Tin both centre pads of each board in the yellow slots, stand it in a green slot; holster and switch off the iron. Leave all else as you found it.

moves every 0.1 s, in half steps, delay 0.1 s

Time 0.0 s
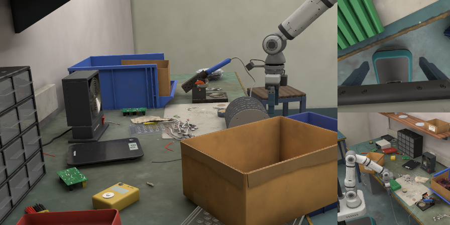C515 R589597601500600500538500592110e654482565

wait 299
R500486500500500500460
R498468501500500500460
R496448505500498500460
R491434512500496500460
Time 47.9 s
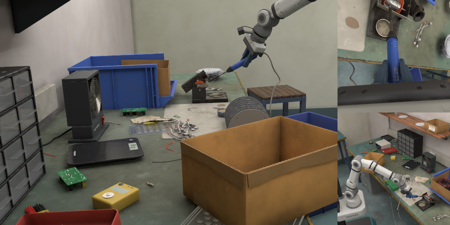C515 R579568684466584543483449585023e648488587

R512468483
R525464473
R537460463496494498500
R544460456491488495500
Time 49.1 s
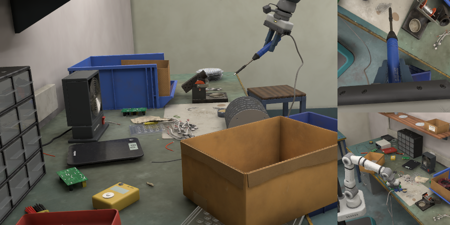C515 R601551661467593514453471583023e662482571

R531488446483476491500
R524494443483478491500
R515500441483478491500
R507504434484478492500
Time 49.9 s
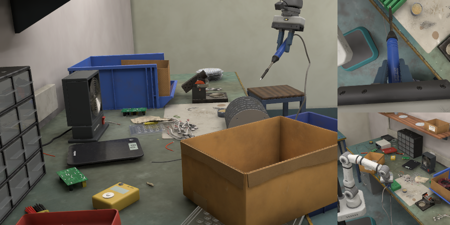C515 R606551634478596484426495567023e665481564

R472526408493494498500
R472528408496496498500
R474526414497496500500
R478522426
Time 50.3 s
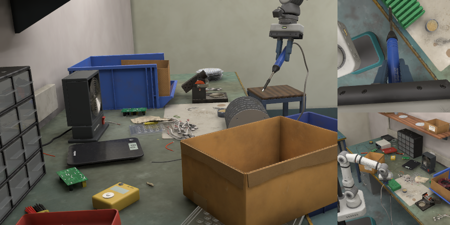C515 R600557615482596479422499563023e669481557

R482516448
R489510466497500500500
R495504484
hold
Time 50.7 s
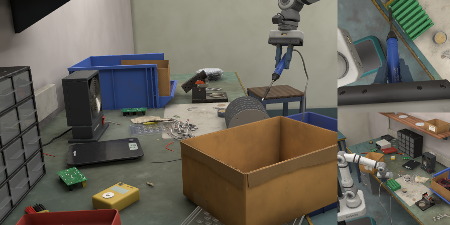C515 R597561602482596477422500562023e672481554

hold
hold
hold
hold
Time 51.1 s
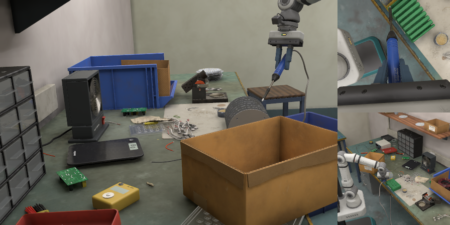C515 R596561602482596477422500562023e672481554

hold
hold
hold
hold
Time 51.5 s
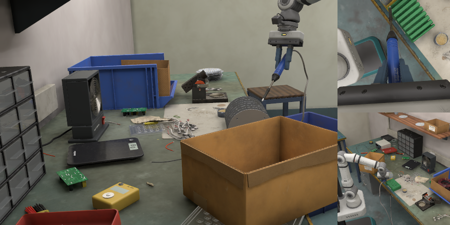C515 R596561602482596477422500562023e672481554

hold
hold
hold
hold
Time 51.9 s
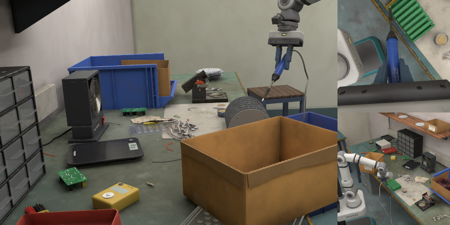C515 R596561602482596477422500562023e672481554

hold
hold
hold
R488502494
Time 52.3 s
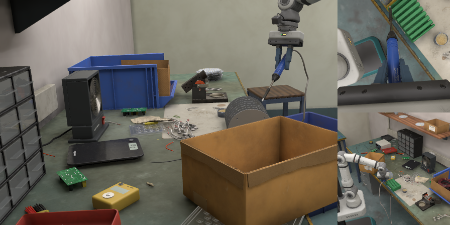C515 R596561602482596477422500562023e672481554

R473508485
R457514477
R449516474
R451516472
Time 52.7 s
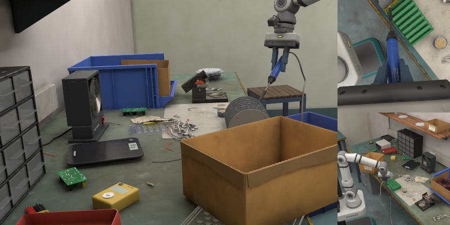C515 R590564598482596477422501562023e669481557

R458514475
R470512480
R481510485
R489508486
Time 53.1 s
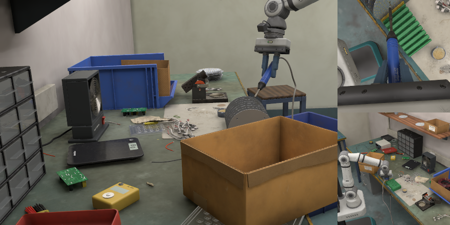C515 R582567593482596477422500562023e665481559

R495506486
R497502490
R498498491
R499498493
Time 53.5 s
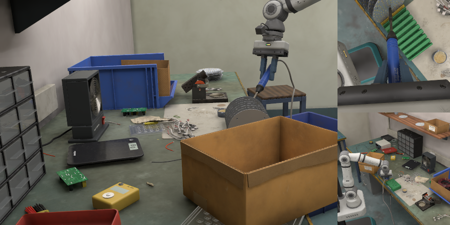C515 R580568591482596477422500562023e665481559

hold
hold
hold
hold
